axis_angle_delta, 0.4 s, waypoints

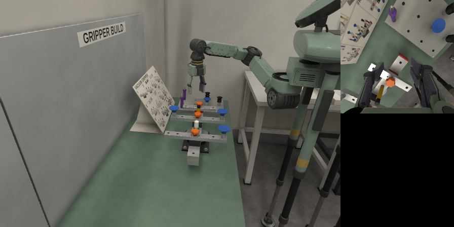R 667 -65 192, 0 0 -100, -71 -70 0, 66. Base. Camera 389 1102 644, 31 -84 -45, -94 -35 -1

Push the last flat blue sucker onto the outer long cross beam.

position: -2.7 -15.3 -4.8; rotation: -0.01 0.00 1.00 2.8
